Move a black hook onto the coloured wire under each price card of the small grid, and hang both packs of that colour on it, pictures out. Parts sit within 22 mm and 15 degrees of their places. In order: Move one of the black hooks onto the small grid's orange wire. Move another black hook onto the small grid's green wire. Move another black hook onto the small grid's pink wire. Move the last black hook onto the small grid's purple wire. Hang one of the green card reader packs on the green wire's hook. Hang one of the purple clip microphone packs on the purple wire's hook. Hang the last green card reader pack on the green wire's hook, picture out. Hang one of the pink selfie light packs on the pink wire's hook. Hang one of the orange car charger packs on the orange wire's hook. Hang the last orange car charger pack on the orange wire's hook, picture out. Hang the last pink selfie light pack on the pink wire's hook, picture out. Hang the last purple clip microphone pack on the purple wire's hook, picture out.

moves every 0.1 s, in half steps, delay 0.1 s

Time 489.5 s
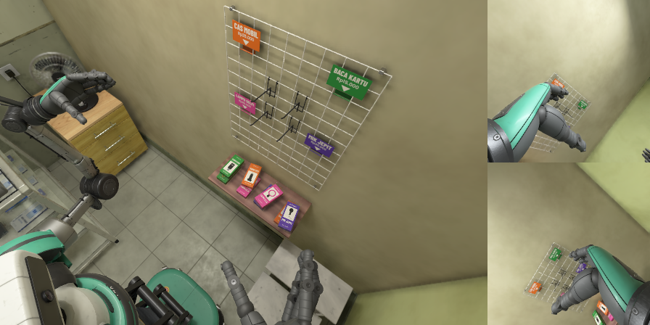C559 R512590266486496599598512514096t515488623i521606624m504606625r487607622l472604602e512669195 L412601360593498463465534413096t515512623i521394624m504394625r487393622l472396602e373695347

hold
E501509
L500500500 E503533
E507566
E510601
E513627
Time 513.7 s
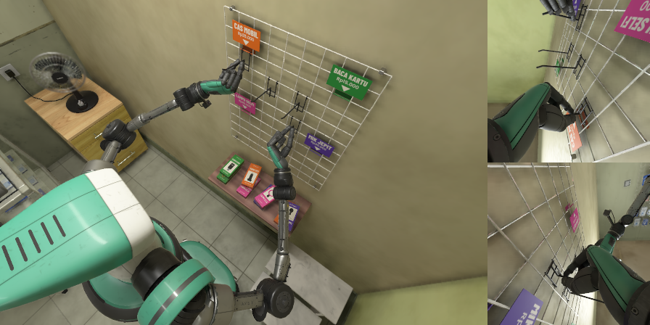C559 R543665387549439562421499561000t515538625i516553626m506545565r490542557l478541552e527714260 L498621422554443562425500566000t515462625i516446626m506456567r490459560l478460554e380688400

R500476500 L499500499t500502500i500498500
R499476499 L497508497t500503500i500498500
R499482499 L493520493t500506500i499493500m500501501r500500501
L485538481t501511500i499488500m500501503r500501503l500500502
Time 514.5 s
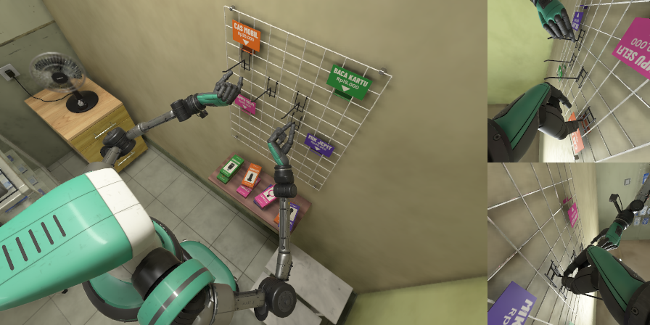C559 R542659386549439562421499561000t515538625i516553626m506545565r490542557l478541552e529712261 L494631416554443562425500566020t515478624i515429626m506456572r490460564l478460556e376699397

R479486456 L558516423m500500502
R501462455 L581510428501498499500l501500501
R528436458 L583522437501496499500r500500501
R544418462 L565550462504492496500
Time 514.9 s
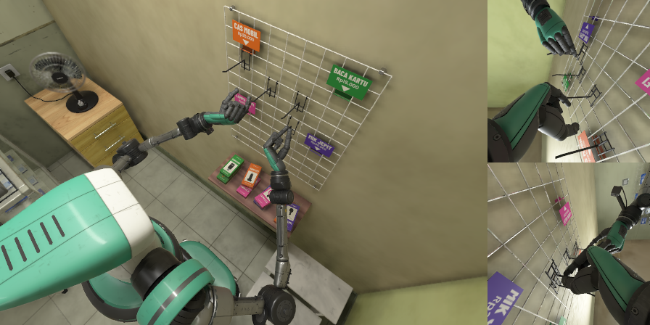C559 R539656379549439562421499562000t515539624i516554626m506545565r490542557l478541552e528712254 L503637400553443562424500565023t515480624i515427626m506457574r490460565l478460558e389710392

R544414464 L543568488507490495500l500501501
R544414464 L530538517507492495500
R544414464e521414465 L527488536
R544416464e516414465 L523464535501498499500
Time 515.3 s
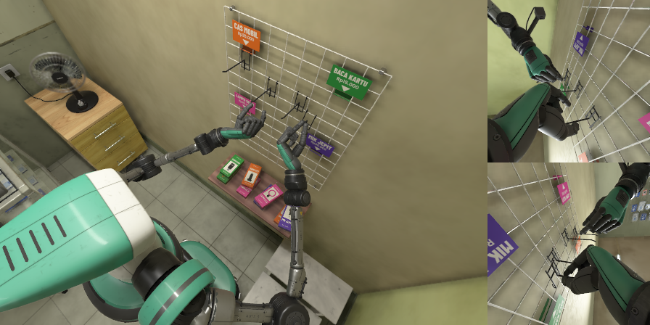C559 R548639371549439562421499561000t516539624i516554626m506545565r490542557l478541552e535697248 L514647397549439563421499561023t515480624i515427626m506457574r490460566l478461559e401721382

R545420466499502501500e509420467 L516472521
R543432472
R535442480 L501494501
R524466495
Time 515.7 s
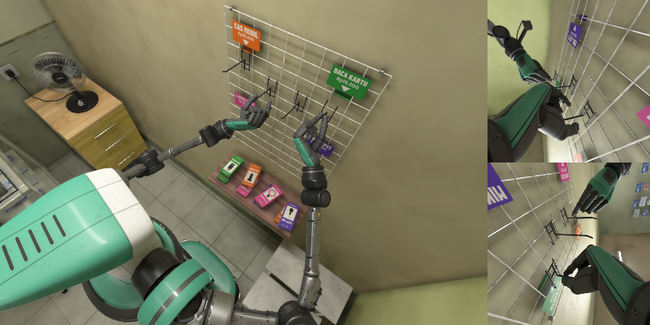C559 R556625366549439562421500562000t516539624i516554626m506545565r490542557l478541552e537681242 L517642402547438563420500560023t515480624i515427626m506457574r490460566l478461559e404716385

R516484506
R509498511
L500500500
hold
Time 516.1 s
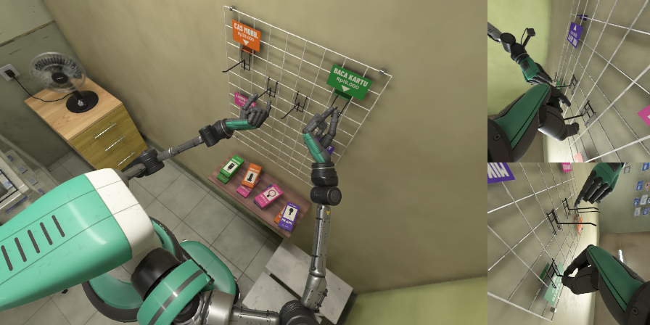C559 R561619365549439563421500562000t516539624i516554626m506545565r490542557l478541552e537677243 L517641402548438563420500560023t515480624i515427626m506457574r490460566l478461559e404715385

hold
hold
hold
hold
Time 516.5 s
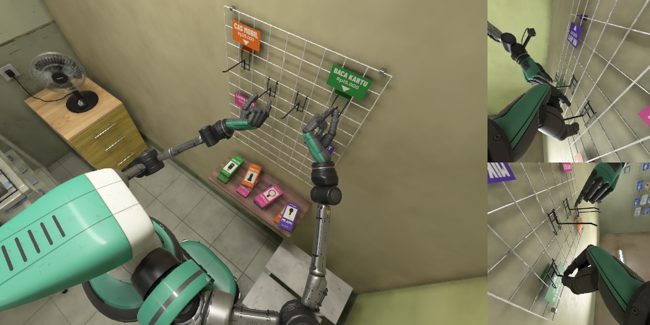C559 R561619365549439563421500562000t516539624i516554626m506545565r490542557l478541552e537677243 L517641402548438563420500560023t515480624i515427626m506457574r490460566l478461559e404715385

R500500503499498499500 L503494506t501497500i500504500
R500500503496494496500 L507488510t501495500i500507500
R502500504493490493500 L512480514t500495500
R505500507490488493500 L513478515t500495500i500507500
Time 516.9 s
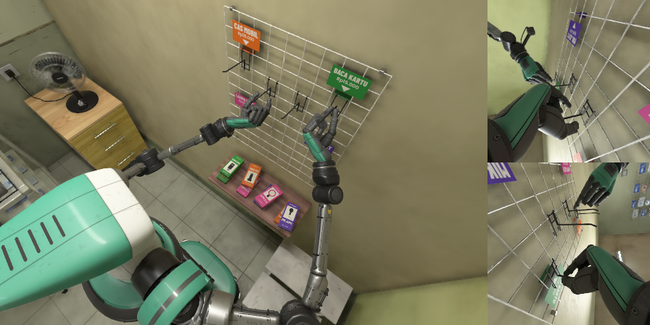C559 R561619366546440565420502559000t516539624i516554626m506545565r490542557l478541552e537675243 L518640403548438563420500560018t515477624i515432626m506457574r490460566l478461559e405714385

R507500510491490495500t500507498i501491497 L510478512501498499500t500496500
R507500510494494497500 L507482510t500496500
L503490506i500503499
Lt500497500i500500499
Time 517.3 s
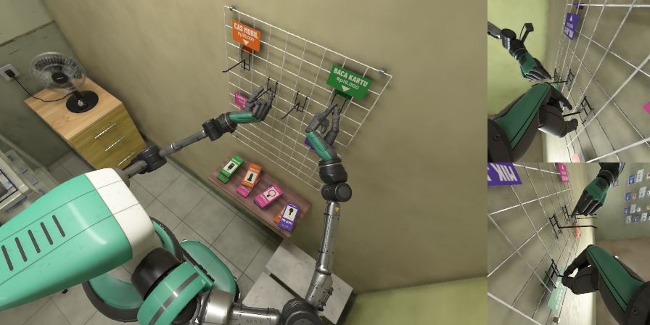C559 R562620368540442571416508554000t515538624i516553626m506545565r490542557l478541552e537670244 L520636406547438563420500559010t515472625i515437626m506457574r490460566l478461559e407711386

hold
hold
hold
hold
R502502507504500501500 L500500500500502503500t500497500i500501501
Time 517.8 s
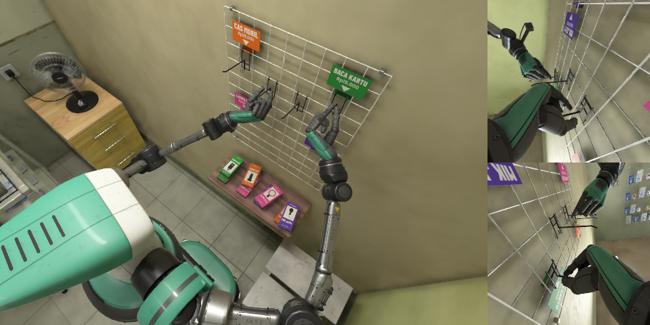C559 R562620368540442571416508554000t515538624i516553626m506545565r490542557l478541552e537670244 L520636405547438563420500559008t516469625i516437625m506456575r490460566l478461559e408710387

R503502511506500503500 Lt499495500i500503501
R506502514506500503500 L499498501i500504500
R508500512 Lt500495500i501507500
Lt500495500i501506500
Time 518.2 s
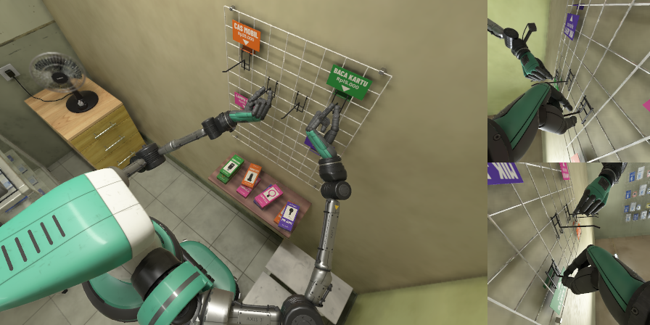C559 R563620370541440569416505554000t515538624i516553626m506545565r490542557l478541552e538672247 L520636406548438562420499560003t515465625i516440626m506456575r490460566l478461559e407709388

Lt500495500i501506500
Lt500495500i501506499
Lt500497499i500504499
Lt501493497i501508497m500500497r500500498l501500499
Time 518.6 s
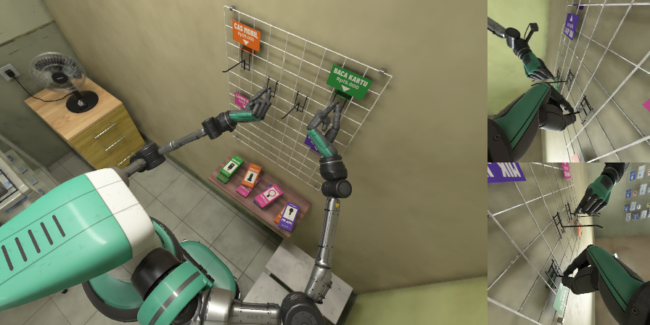C559 R564620371541440569416505554000t515538624i516553626m506545565r490542557l478541552e538672248 L520636406548438562420499560000t515462625i517445626m506456575r490460566l478461559e407709388

Lt501492497r500500497l501499497
R500498500 Lt501491497i502509497m500500497
Rt501508497 Lm500500497r500500497l501500498
Lm500500497r500500497l500500498
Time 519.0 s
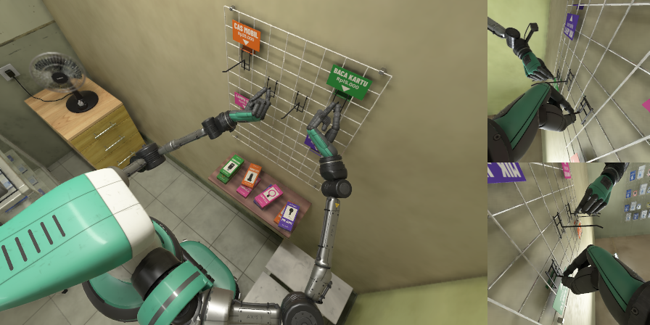C559 R564620371541440569416505554000t515538624i516553626m506545565r490542557l478541552e538672248 L520636406548438563420499560000t515461624i517446626m506456572r490460564l479460557e407709388

Lm500500497l500500498
Lm500500497r500500497l500500498
R500498500500498503500
Li500508497m500500497r500499498l500499498
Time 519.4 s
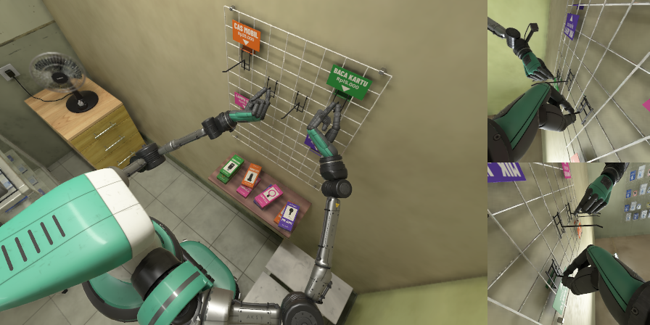C559 R564620371541440569416505554000t515539624i516553626m506545565r490542557l478541552e538672248 L520636406548438562420499560000t515461625i517446626m506456568r490460561l479460554e407709388

hold
R500502500499500501500
R499504499496500504500 Lm500499499r500499499
R499508499494500503500
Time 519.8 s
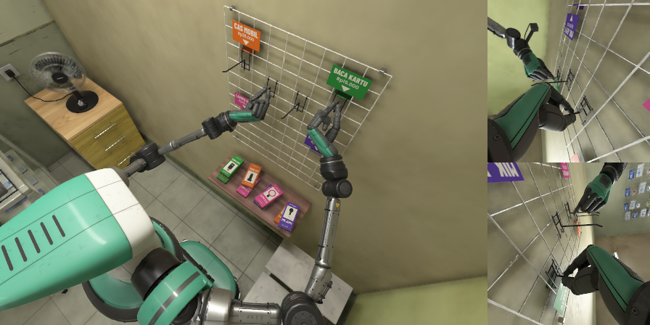C559 R564620371542441569416504554000t515539624i516553626m506545565r490542557l478541552e538672248 L520636406548438562420499560000t515461625i516447626m506456565r490459559l478459552e407709388

R500510497496500502500
R499512499
R500512500501500499500
R500508500504500498500
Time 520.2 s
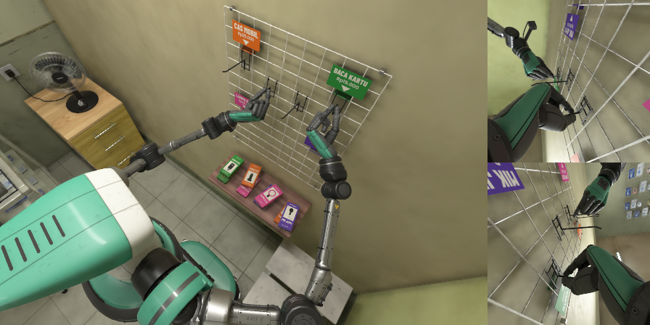C559 R563622371543444571416504554000t515539624i516553626m506545565r490542557l478541552e538672247 L520636406548438562420499560000t515461625i516447626m506455564r490458558l478459552e407709388

hold
hold
hold
hold
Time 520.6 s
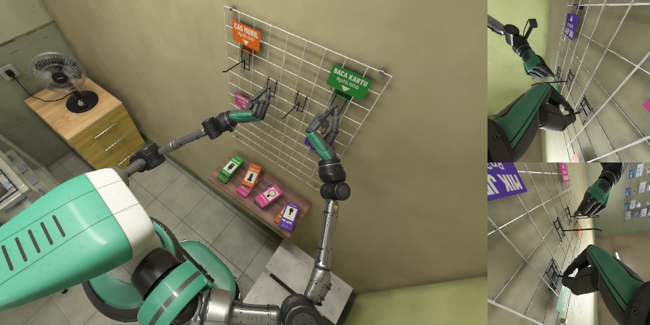C559 R564623371542442570416503554000t515539624i516553626m506545565r490542557l478541552e538673247 L520636406548438562420499560000t515461625i516447626m506455564r490458558l478459552e407709388

hold
Rt501504499i501496499 L500494500
Rt501500500i500499500 L500488500
Rt500499500i500501500 L500480500
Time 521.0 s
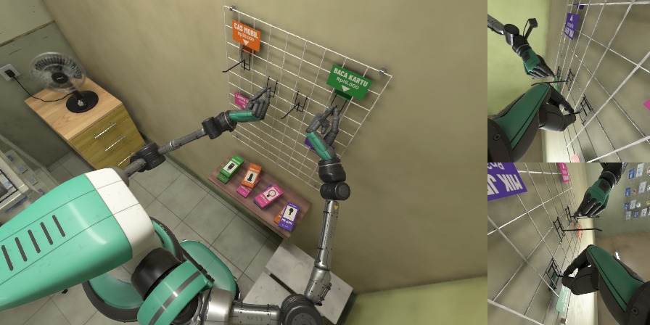C559 R564623371542442570416503554000t515538624i516554626m506545565r490542557l478541552e538673247 L520635406548438562420499560000t515461625i516447626m506455564r490458558l478459552e407709388

Rt500498500i500501500 L500476500
Rt500498499i500504500 L500478500
R500500500t500498499i499508501 L500484500
R497510497t500492500i498515500m500499503r500498502l500499502 L500490500
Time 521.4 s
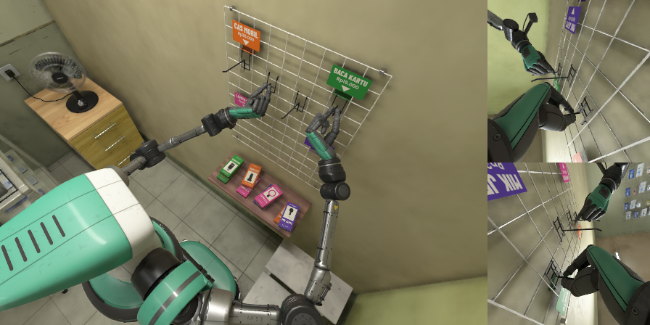C559 R564623370542442570416503554000t515535624i517552626m506545565r490542557l478541552e538673247 L520631406548438562420499560000t515461624i516447626m506455564r490458558l478459552e407705389

R491522492t500487501i498519499m500499505r500499504l501498503 L499496499e503504497
R484542479t500486500i499512498m500498505l501499505 L493498493
R472556468t500492500i500509499m500499504r500500502 L485500484
R453568465m500499503r500500502l500500503 L472508471
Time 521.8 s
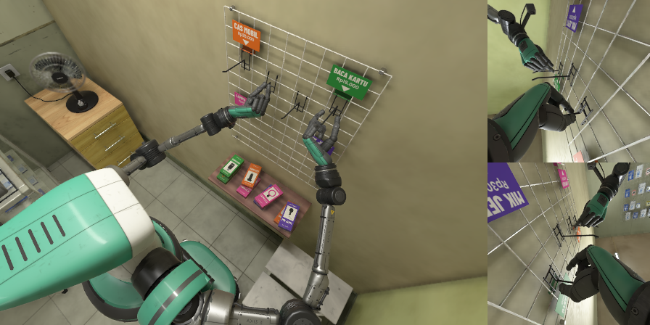C559 R561629368542442570416503554020t515522624i515570625m506543570r490541561l479539556e537676244 L519630405548438563420499560000t515461624i516447626m506455564r490458558l478459552e408705389

R434572474501502499500m500500502e487542455 L462520467
R421570509503506500500m500500502r500500502l500500502e491558489 L457548487
R417564543504508498500m500501502r500500502 L459574514
R419554570506508500500 L463590531
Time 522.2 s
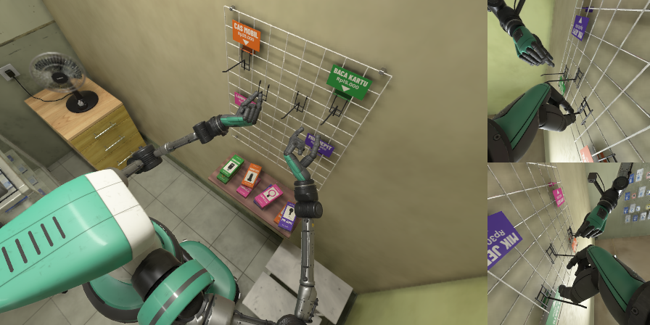C559 R550642364544441568417502556023t515520624i515573625m506543572r490541563l479539559e535685236 L513635400548438562420499560000t515461624i516447626m506455564r490458558l478459552e402712388

R432542576506508500500r499500502 L466594534
R462506571503508500500 L466594531
R491472560r500499501 L464594530
R506460538501502499500r500499501 L464592527
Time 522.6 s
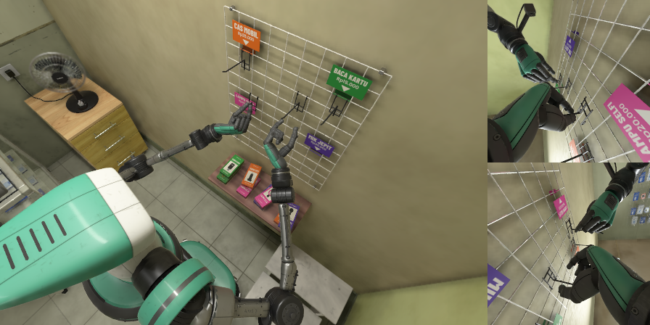C559 R538648379548439563421500561023t515520624i515573625m506543574r490541565l479539560e532706253 L505656407548438562420498560000t515461624i516447626m506455564r490458558l478459552e390723383

R511472521 L464592527
R509484508 L466592528
L466590528
R500498500 L471580528
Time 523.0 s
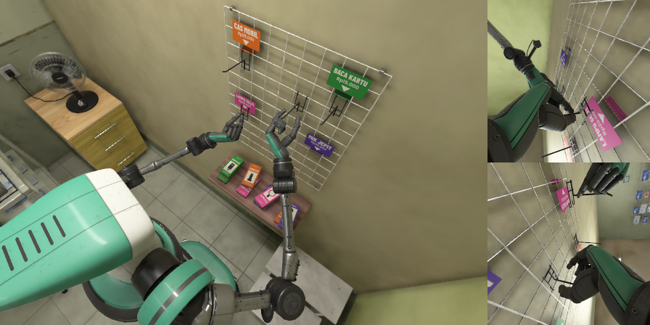C559 R539643384548439563421500561023t515520624i515573625m506543574r490540566l479539560e533702260 L498675413549438562420498560000t515461624i516447626m506455564r490458558l478459552e380732375

L480564525497500500500
L495540523
L505518518
L509504511
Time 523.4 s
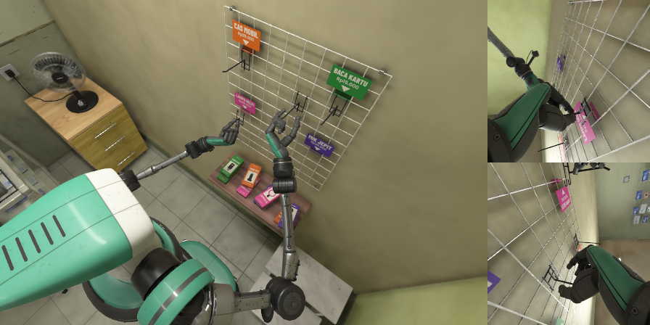C559 R539643384548439563421500561023t515520624i515573625m506543574r490540566l479539560e533702260 L494687417549439563421499561000t515461624i516447626m506455564r490458558l478459552e375735370

L504498504
hold
hold
hold
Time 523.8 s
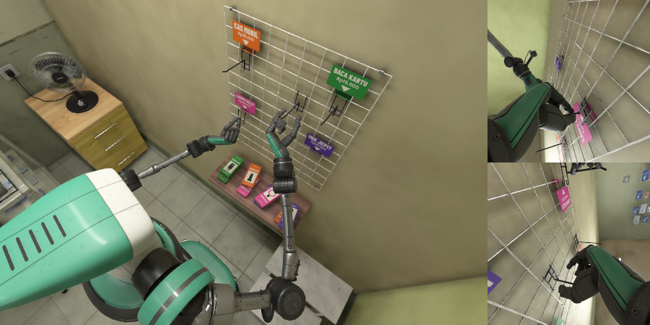C559 R539643384548439563421500561023t515520624i515573625m506543574r490540566l479539560e533702260 L495687419549439563420499561000t515461624i516447626m506455564r490458558l478459552e376735371

hold
R503492503t501503500i500498500 L503500503500504497500
R507484507503500500500t501508500i500492500 L504498504498510496500
R510476510t500502500i500498500 L509498508498510496500
R512476511t500506499i500494499m500500498r500500498l500500498 L509498511499508499500
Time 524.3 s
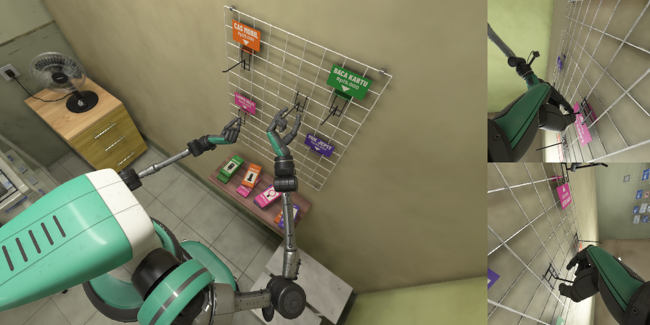C559 R540641384548438562421500561016t515525624i515569625m506543574r490540566l479539560e534701261 L496687419550439561423501564000t515461624i516447626m506455564r490458558l478459552e377734372

R510476510t500503500i500496500m500500501r501500500l500499500
R509482508t500503500m500500501r500500501
R504488504t500502500i500497500r500500501
hold
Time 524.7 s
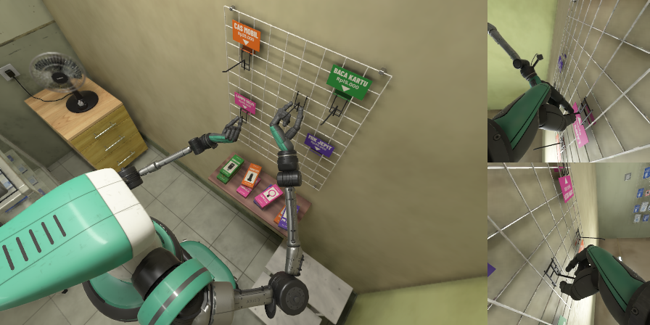C559 R542637386548438562421500561011t515528624i515565625m506543574r490540566l478539559e535696263 L497687420551439560425501566000t515461624i516447626m506455564r490458558l478459552e378733374

Rt500506498i501493498m500500497r500500498l501501498
Rt500499500i499500500m499500500r500501500l501501500
Rt500502500i500497500m500500499r500500499l500501500
Rt500503499i500497499m500500497r500500497l500500498
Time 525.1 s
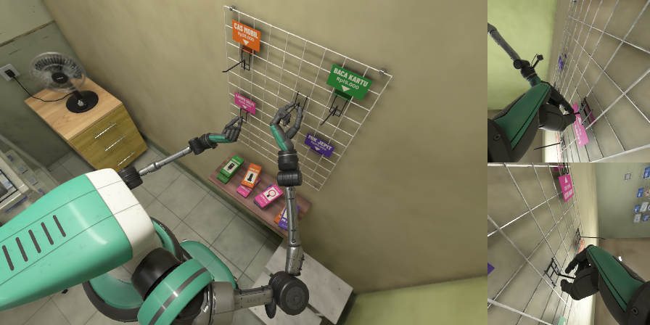C559 R542637387548438562421500561007t515531623i516562625m506543573r490540565l479539559e535696263 L497687420551439560425501566000t515461624i516447626m506455564r490458558l478459552e377733374

Rt500500501i500500501m500500501r500500501l500500501
R499498499t499502501i500498501 L504500504
R500498500501500501500 L507502507
R499498501t500504500i501495500 L509502511499500501500
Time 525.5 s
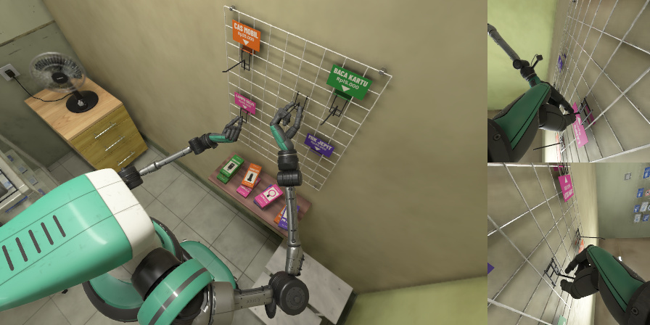C559 R542637386548438562421500561004t515532624i516560626m506543574r490540566l479539560e535696263 L498687421551439560424501566000t515461624i516447626m506455564r490458558l478459552e378733374

Rt500505500i500494500 L507500510
Ri500495500 L505498507
Rt500504500i501494499
Rt500505500 L500500500
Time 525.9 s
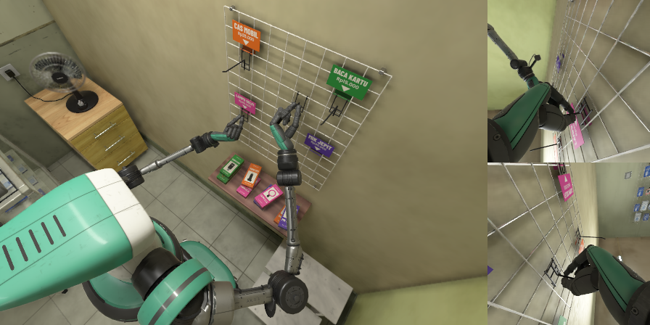C559 R542637387549438562421499561000t515537624i516554626m506543574r490540566l479539560e535697264 L499687423552439561424501566000t515461624i516447626m506455564r490458558l478459552e379732375

Rt501504499i501495499r500500499l500500499
Rt501507497i501492497m500500497r500500497l500500497
hold
Rt500509497i501491497m500500497r500500497l501500497
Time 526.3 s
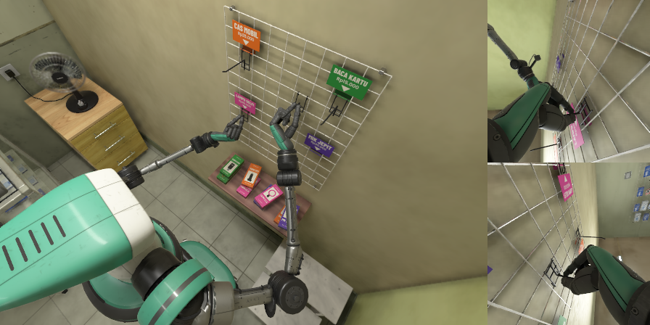C559 R542637387549438562421499561000t515537624i516552626m506543573r490540564l479539558e535697264 L499687423552439561424501566000t515461624i516447626m506455564r490458558l478459552e379732375

Rm500500497r500500497l501501498
Rm500500497r500500497l501501498
Rm500500497r500500497l500500498 L500502500497500503500
L499506499495500506500
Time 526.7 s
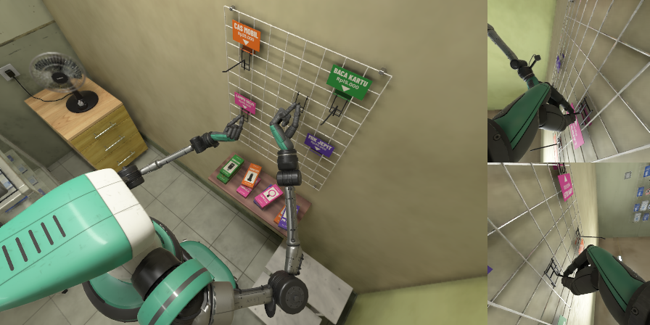C559 R542637387549438562421499561000t515538624i516553626m506543569r490540561l479540555e535696264 L499687422552440561424501566000t515461624i516447626m506455564r490458558l478459552e379732375

Rt501508498m500500497r500501498l500500498 L499510499495498506500
L499512499496498504500
L500512500500500500500
Rm500501498r499501499l500501499 L500510500
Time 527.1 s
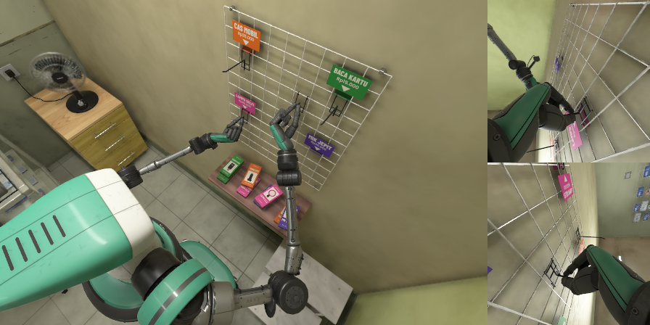C559 R542637387549438562421499561000t515537625i516552626m506543566r490541559l479540553e535696264 L498689422553443563424501565000t515461624i516447626m506455564r490458558l478459552e378732375

L500508500503500497500
hold
L500500500
hold
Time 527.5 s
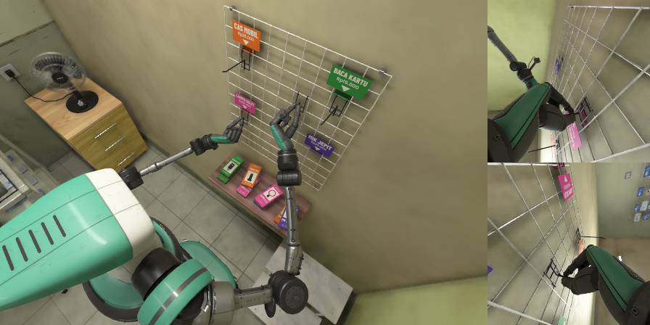C559 R542637387549438562421499561000t515537625i516552626m506544564r490542558l478541552e535696264 L498691422552442562424501565000t515461624i516447626m506455564r490458558l478459552e378733374

hold
hold
hold
R500494500 Lt501495499i501504499
R500488500 Lt501500500i500501500e496492507
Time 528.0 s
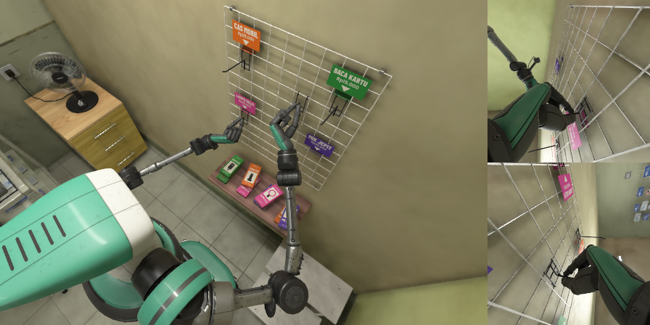C559 R542637387549438562421499561000t515537625i516552626m506544564r490542558l478541552e535696264 L498691422552442562424501565000t515461624i516447626m506455564r490458558l478459552e378733374

Lt500501500i500499500e491484516
Lt500502500i500499500e488480522
R500500500 Lt500502500i500498500e487480523
Lt500503500i500497500e488476524
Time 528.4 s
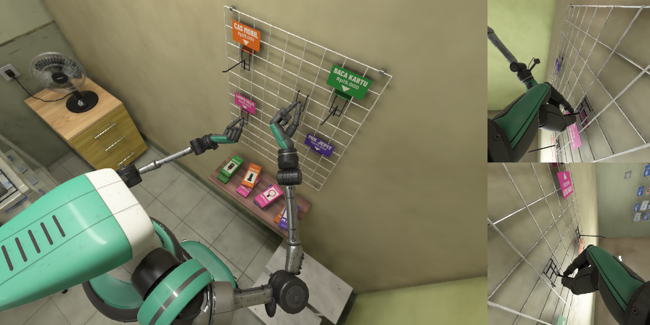C559 R542635387549438562421499561000t515537625i516552626m506544564r490542558l478541552e535695264 L498691422552442562424501565000t515463625i516445626m506455564r490458558l478459552e377730376

Lt500508500i499491500m500500502r500500502l500501502e488474524
Lt500512500i498486500r500502503l500501504e488472524
L500502500t500516500i499483500m500502505r500501506l500501503e488472524
Lt500517499i499483499m500501504e490470526
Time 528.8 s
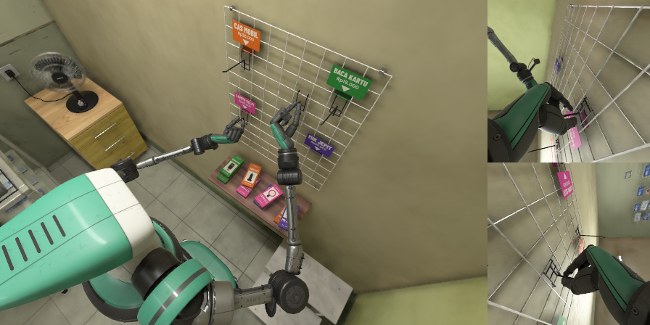C559 R542635387549438562421499561000t515537625i516552626m506544564r490542558l478541552e535695264 L499691422552441562424501565010t515470625i516437626m506455566r490459560l478460554e374725381

Lt500518499i500483499l500500502e490466526
L500500500499500501500t500518500i500482500m500500505r500500502e490464526
Lr500500502e491460527
Ll500500502e493456529
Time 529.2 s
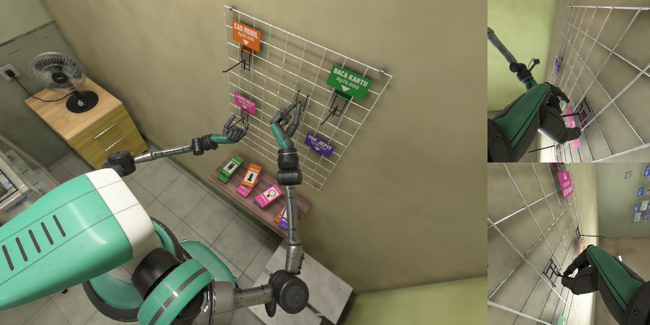C559 R542635387549438562421499561000t515537625i516552626m506544564r490542558l478541552e535695264 L499691422552442562424501565042t515492624i515414625m506457571r490460564l478460557e372719386

Le495454528
L500500500l501500501e497452527
Ll501500501e501450525
L500500500e502448524
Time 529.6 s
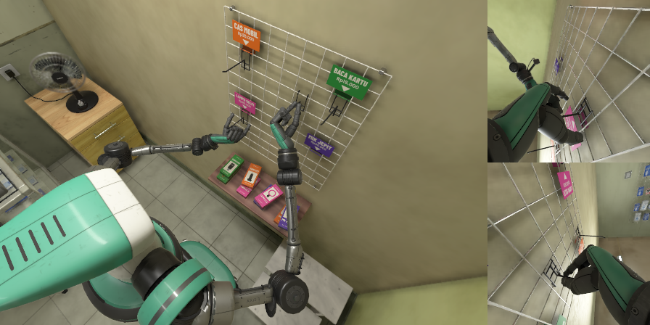C559 R542635387549438562421499561000t515537625i516552626m506544564r490542558l478541552e535696264 L499691422553442562424500565052t515499625i515408626m506457574r490460566l478460559e371710392

L500500500l500501501e504448523
Le508448521
R500496500 L499506499e505458515
R499484499 L496514496e502480507
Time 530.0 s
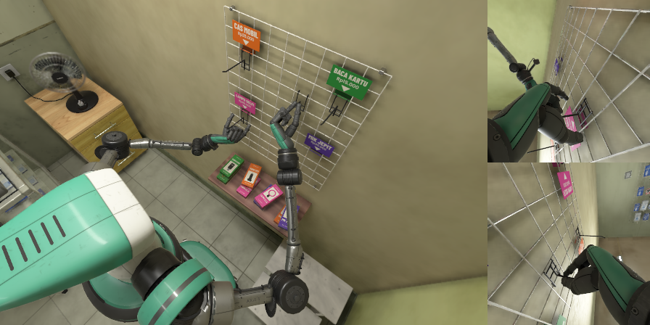C559 R542635387549438562421499561000t515537625i516552626m506544564r490542558l478541552e535696264 L499691422552441562424501565052t515499625i515408626m506457574r490460566l479461560e372699396

R499478499 L488530486499500501500
R499478499 L478546474
R500486500 L466558457499500501500
L454560441494500503500
